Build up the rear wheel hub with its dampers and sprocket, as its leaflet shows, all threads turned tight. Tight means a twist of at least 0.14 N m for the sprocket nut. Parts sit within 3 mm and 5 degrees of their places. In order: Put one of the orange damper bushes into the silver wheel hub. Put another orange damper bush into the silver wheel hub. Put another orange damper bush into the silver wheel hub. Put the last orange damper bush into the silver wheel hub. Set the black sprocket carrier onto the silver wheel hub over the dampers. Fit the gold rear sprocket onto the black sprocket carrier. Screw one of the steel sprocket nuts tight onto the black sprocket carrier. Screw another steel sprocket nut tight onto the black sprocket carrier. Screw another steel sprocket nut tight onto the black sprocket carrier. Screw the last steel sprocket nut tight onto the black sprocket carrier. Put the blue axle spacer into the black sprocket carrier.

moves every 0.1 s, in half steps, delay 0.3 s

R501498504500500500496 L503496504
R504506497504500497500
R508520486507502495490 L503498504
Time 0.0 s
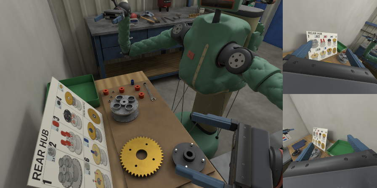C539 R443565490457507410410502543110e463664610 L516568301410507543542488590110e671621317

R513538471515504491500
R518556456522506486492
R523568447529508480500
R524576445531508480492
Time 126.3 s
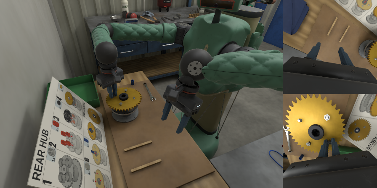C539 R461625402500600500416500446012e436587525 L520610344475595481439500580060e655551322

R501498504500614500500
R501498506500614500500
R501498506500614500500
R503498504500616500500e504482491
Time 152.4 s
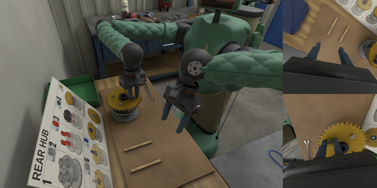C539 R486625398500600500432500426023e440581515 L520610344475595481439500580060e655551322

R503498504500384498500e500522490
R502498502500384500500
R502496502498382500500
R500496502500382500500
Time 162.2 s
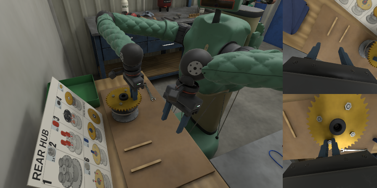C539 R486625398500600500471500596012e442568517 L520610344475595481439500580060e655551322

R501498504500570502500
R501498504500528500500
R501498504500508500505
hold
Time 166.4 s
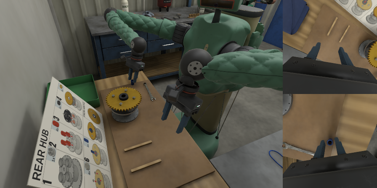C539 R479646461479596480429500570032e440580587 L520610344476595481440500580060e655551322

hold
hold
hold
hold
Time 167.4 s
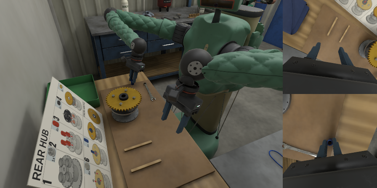C539 R479643461479596479429500570018e440579586 L520610344476595481440500580060e655551322

R492430410500490500500e490462414
R489444394500490500500e489470396
R489456392498490500500
R489458386498490500500
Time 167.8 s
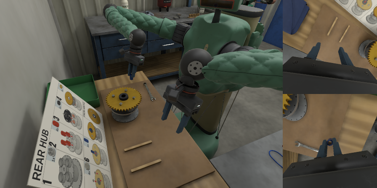C539 R478628450481596479425500566018e440570575 L520610344476595481439500580060e655551322

R490460390498490500500
R488460390498490500500e503486394
R488462390498492502500
R489468396498492502500
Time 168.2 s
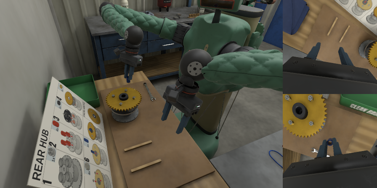C539 R476620427483596478420500560018e438565554 L520610344476595481439500580060e655551322

R491478404498492500500
R493500440498494500500
R498520480498496500500
R500518502
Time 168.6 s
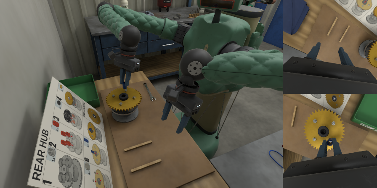C539 R473613405484596477416499555018e440563535 L520610344476595481439500580060e655551322

hold
hold
hold
R500498502
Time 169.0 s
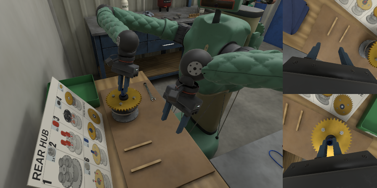C539 R473616399485596476415500553018e440565532 L519610344476595481439500580060e655551322

hold
hold
hold
hold
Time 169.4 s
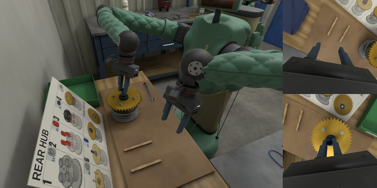C539 R473616399484596476415500553018e440565532 L520610344475595482439500580060e655551322

hold
R501504504
R501510504
R501518504
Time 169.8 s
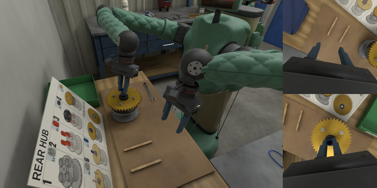C539 R473616399484596476415500553018e440565532 L520610344475595481440500580060e655551322

R503520504
R501522504
R500518502
R500510502
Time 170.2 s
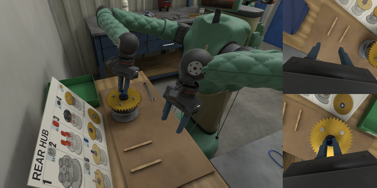C539 R473619399484596476415500553018e439566532 L520610344475595481439500580060e655551322

hold
hold
R501502504500500500522
hold
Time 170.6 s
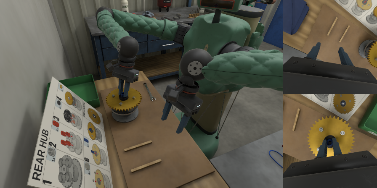C539 R473622399484596475415500553018e439568532 L520610344475595481440500580060e655551322

hold
hold
R504490501500500500503e503496491
R504476501
R497450509500500502508
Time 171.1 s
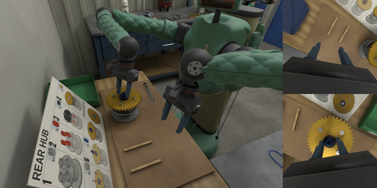C539 R473622400485596475415500553040e439568532 L520610344476595481440500580060e655551322

R488428523
R473424543498500500509
R458438569
R448456583500500500507e496496580
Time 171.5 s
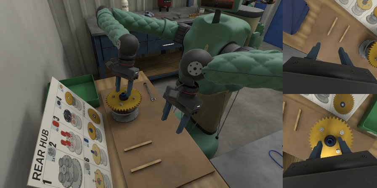C539 R472616400484596476415499553051e440563534 L520610344475595482439500580060e655551322

R450464582
R458470569
R470480550
R483486530
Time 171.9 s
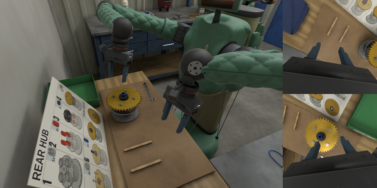C539 R464604414484595475415500553067e440561551 L519609344475595481440500580060e655551322

hold
R499496506500500500503
R503498504
hold
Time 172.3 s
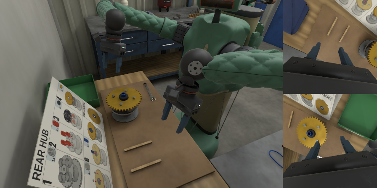C539 R458601422484596475415500553067e440562559 L520610344475595482439500580060e656551322

hold
R500498502
hold
hold
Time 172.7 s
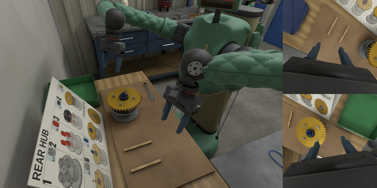C539 R458601423484596475415500553070e440562559 L520610344475595482440500580060e655551322

hold
hold
hold
hold
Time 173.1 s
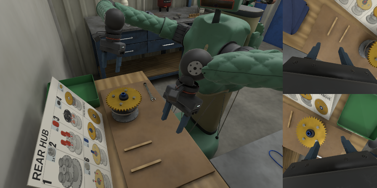C539 R458601422484596475415500553070e440562559 L520610344475595482440500580060e655551322

hold
hold
hold
hold
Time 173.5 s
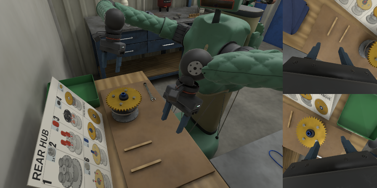C539 R458601422484596475415500553070e440562559 L520610344475595482440500580060e655551322

done
